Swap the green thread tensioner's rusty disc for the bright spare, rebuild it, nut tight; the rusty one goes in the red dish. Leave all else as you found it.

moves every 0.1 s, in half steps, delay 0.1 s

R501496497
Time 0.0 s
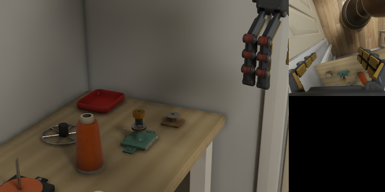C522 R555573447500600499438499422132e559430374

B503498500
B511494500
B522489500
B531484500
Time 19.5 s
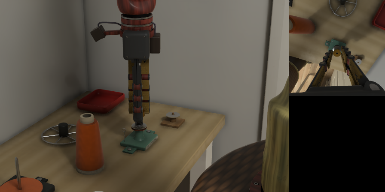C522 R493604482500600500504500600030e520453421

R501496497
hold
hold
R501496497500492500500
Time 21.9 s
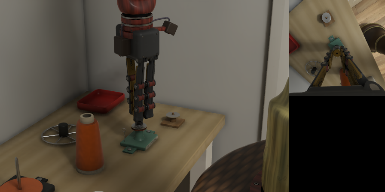C522 R493604482500600499566500425024e520453421

R500496496502370499500
R500496496500378500510
R501496497500418500509
hold
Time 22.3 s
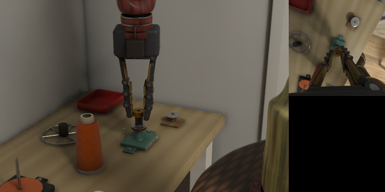C522 R493604482500600500600500503024e520453421

Re492494511
hold
hold
hold
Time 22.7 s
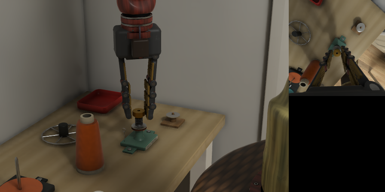C522 R493604482500600499598500518033e520453421

hold
R500496496500548500500
R501496497501598502500
R499496498501628502500
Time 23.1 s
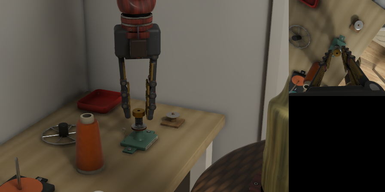C522 R493604482500600499600500498033e520453421

R501496497500630500500
R501496497500632500500
R502498499500632500500
R502496499500630500500
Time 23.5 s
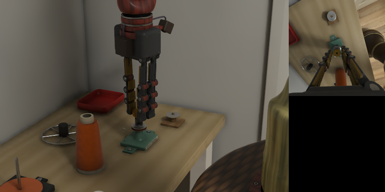C522 R493604482500600500561500421033e520453421

R501496497500630500500
R501496497500630500500
R501496497501630502500
R501496497501630502500
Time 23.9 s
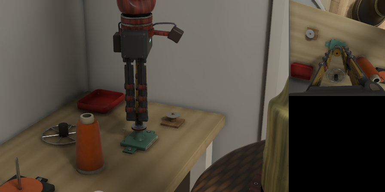C522 R493604482500600500476500403033e520453421

R501496497500632500500
R500498496500632500500
R501496497500630500500
R501496497501630502500
